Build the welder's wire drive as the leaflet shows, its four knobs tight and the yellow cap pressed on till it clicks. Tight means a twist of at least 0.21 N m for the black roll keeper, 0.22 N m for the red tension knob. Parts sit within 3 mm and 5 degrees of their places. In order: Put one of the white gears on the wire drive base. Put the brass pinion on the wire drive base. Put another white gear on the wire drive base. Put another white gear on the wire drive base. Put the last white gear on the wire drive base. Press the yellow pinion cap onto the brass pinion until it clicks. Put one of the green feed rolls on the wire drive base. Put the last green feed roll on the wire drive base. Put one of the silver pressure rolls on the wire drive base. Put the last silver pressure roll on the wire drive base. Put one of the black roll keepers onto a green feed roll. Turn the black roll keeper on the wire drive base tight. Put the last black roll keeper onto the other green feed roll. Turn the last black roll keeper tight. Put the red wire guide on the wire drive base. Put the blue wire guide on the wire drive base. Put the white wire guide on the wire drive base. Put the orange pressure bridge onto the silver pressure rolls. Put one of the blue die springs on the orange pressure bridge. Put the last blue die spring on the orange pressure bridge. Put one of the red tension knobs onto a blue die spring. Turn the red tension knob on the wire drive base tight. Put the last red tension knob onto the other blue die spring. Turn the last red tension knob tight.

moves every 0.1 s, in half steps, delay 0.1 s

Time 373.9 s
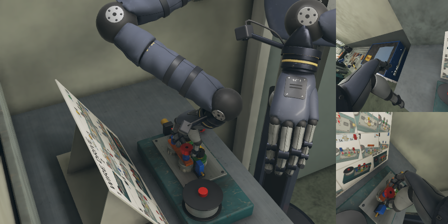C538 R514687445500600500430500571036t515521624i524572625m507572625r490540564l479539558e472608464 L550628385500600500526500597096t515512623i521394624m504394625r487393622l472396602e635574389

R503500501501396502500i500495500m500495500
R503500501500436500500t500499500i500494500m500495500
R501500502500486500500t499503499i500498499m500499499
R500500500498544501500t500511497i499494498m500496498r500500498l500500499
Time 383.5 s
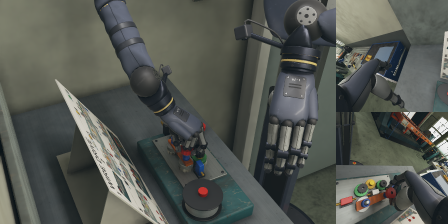C538 R514687446501600500595500469023t503528623i525564624m505568625r490543556l478542551e461594507 L550628385500600500526500597096t515512623i521394624m504394625r487393622l472396602e635574389

R499498498499494503500t499497499i499502500m501504500
R499500498500492500500t500497500i500503500m500504500
R499500498500492500500t507491501i500509500m500506500r500500503l500498504
Rt510494501i500510500m500503500r500499504l500499503
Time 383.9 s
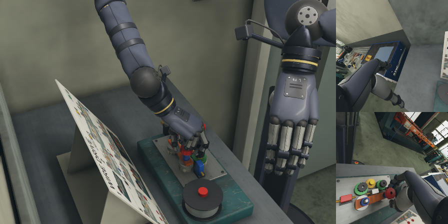C538 R515687445500600500597500474031t502524623i524568625m506572625r490543556l478542551e461594506 L550628385500600500526500597096t515512623i521394624m504394625r487393622l472396602e635574389

Rt510497501i500505500m500501500r500498507l501498506
R501500502t507500501r500499504l501500503
Rr500501503l500500503
Rr500500502l500500502
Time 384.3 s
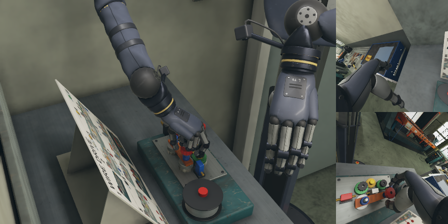C538 R514687445500600500597500475041t513519624i524575625m506574625r490541562l479540556e461594506 L550628385500600500526500597096t515512623i521394624m504394625r487393622l472396602e635574389

Rt501501500i500500501r500500502
hold
R500502500r500499501l500500501
Rt501500500r500499501
R500500500
Rr500500501
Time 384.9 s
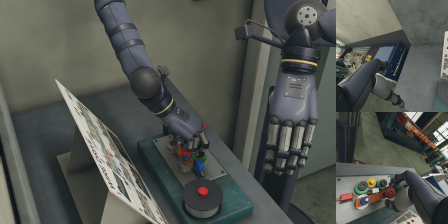C538 R514687445500600500597500475040t515519624i524574626m506574625r490540565l478540559e461595506 L550628385500600500526500597096t515512623i521394624m504394625r487393622l472396602e635574389

Rr500500501l501499501
R500490500t500495500i500504500m500504500
R500472500
R502458506500498500500t500496500
R504452516502496499500
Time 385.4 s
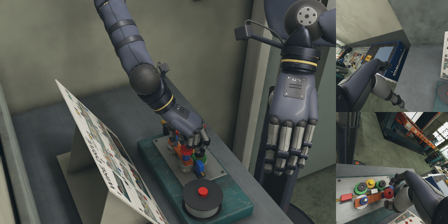C538 R514683445500600500597500475047t515515624i524578626m506578625r490540566l479539560e461593507 L550628385500600500526500597096t515512623i521394624m504394625r487393622l472396602e635574389

R509460533502492499500m500501500
R515478554500486500500
R519500576500482500500
R523518590500478500500
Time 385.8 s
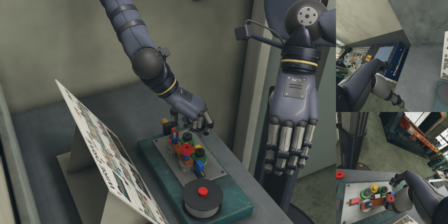C538 R516677454500600500598500483049t515515624i524578626m506579625r490540566l479539560e461587513 L550628385500600500526500597096t515512623i521394624m504394625r487393622l472396602e635574389

R524530598500476500500
R524536600500476500500
R525542597502476499500
R525548596502478499500
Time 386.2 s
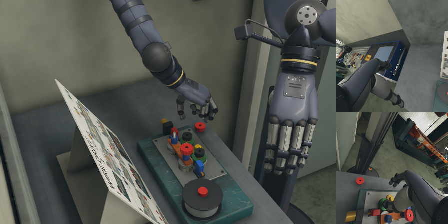C538 R521683475499600500600501500049t515515624i524578626m506579625r490540566l479539560e462583518 L550628385500600500526500597096t515512623i521394624m504394625r487393622l472396602e635574389

R524554589500478500500
R519558581500480500500
R517558564502484499500
R511556545502488499500
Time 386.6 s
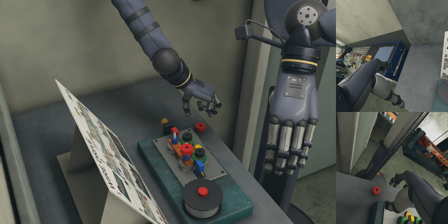C538 R526695493500600500599500515049t515515624i524578626m506579625r490540566l479539560e462586517 L550628385500600500526500597096t515512623i521394624m504394625r487393622l472396602e635574389

R506546526e501534480
R503534512500498500500
R501520502
R501510504
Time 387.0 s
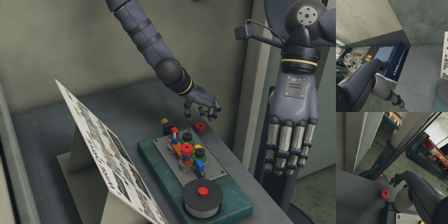C538 R527704498500600500598500519049t515515624i524578626m506579625r490540566l479539560e462593514 L550628385500600500526500597096t515512623i521394624m504394625r487393622l472396602e635574389

hold
hold
hold
R501510497t500503500i500498500m500499500
R501522497t500508499i499495499m500497499r500500498l500501498
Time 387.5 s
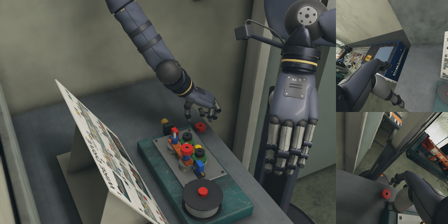C538 R527705498500600500598500519049t515515624i524578626m506579625r490540566l479539560e462594514 L550628385500600500526500597096t515512623i521394624m504394625r487393622l472396602e635574389

R502528499t500503500i500498500m500499500r500500499l500500499
R502528499t500507499i499496499m500496499r500500498l500500498
R500524500498500501500t500499500i500500501m500501500r500500501l500500501
R500516500t500505500i500497500m500498500r500500501l501500500
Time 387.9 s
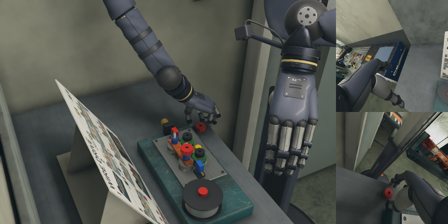C538 R527710498500600500598500519041t515520624i524575625m506577625r490540565l479539559e463599511 L550628385500600500526500597096t515512623i521394624m504394625r487393622l472396602e635574389

R501508502t500499501i500499500m500498501l500500501
Rt500503500i500497499m500498500
Rt500498500i500501500m500498500
Rt500503500i500497500m500496500
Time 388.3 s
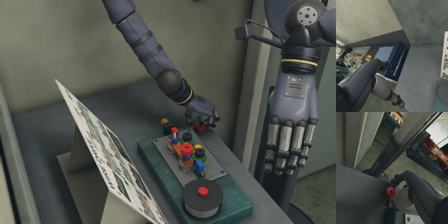C538 R527713498500600500598500519036t515522624i523572625m506574625r490540566l478539559e463601511 L550628385500600500526500597096t515512623i521394624m504394625r487393622l472396602e635574389

Rt500504500i500496500
Rt500504500m500496500
Rt500504500i500496500m500496500
Rt500499500i500501500m500496500
Rt500501500i500501500m501500500
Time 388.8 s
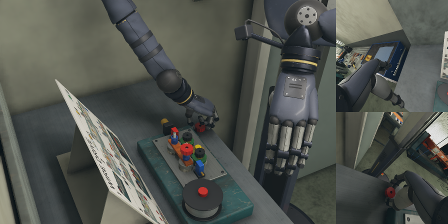C538 R527713498500600500598500519029t515525625i524569625m506569625r490540566l478539559e463601511 L550628385500600500526500597096t515512623i521394624m504394625r487393622l472396602e635574389

Rt500508498i500497499m500498499r500500499l501500499
Rt501515496i499494498m500496498r500500497l501500497
Rt501509498i500496499m500496499
Rt501509498i499495499m500495498r500500497l501500497
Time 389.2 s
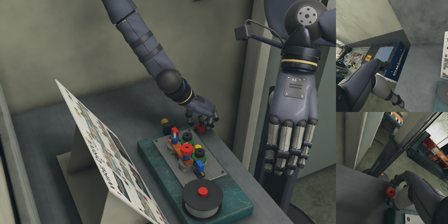C538 R527713498500600500598500519027t515527624i524569625m506569625r490540564l479539557e463601511 L550628385500600500526500597096t515512623i521394624m504394625r487393622l472396602e635574389

Rt501510498r500500497l501500498
Ri499494499m500494498l500500498
Rt501511497r500500497l500500498
R500496500t501512497l500500498
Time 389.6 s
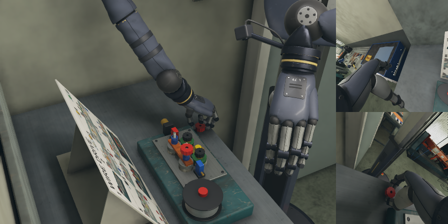C538 R527713498500600500598500519027t515527624i523568625m506569625r490540561l479539555e463601511 L550628385500600500526500597096t515512623i521394624m504394625r487393622l472396602e635574389

R500480500i499494499r500501497l500501498
R499462498m500494498l500501498
R497444493500496500500t501513497i499493499
R491432482500494500500r499501499l500501499
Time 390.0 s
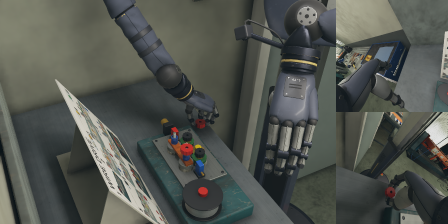C538 R527707498500600500598500519027t515527624i523568625m506569625r490541558l479540552e462597512 L550628385500600500526500597096t515512623i521394624m504394625r487393622l472396602e635574389

R479424463500488500500t501514496m499493498r499501499
R467424444502484499500t502515496i499492498m499492498l500501499
R460428430502480499500t502516496i499491498m500491498r500501499
R457434424500476500500
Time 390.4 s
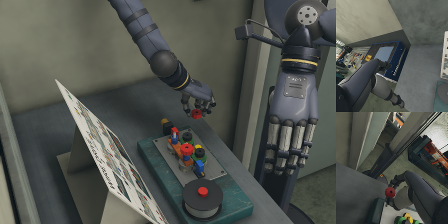C538 R522691489500600500596500529026t515527624i523568625m506569625r490542557l478541551e462587516 L550628385500600500526500597096t515512623i521394624m504394625r487393622l472396602e635574389

R456440421500476500500t501516496r500501499
R456448421500476500500
R457458424500476500500
R462470431500478500500
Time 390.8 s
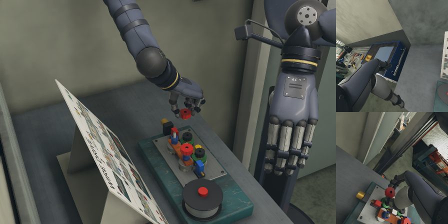C538 R513679472500600499589500545026t515527624i524568625m506568625r490543556l478541551e461586515 L550628385500600500526500597096t515512623i521394624m504394625r487393622l472396602e635574389

R469490443501484502500
R478508459501488502500
R487520477
R494522490500496500500
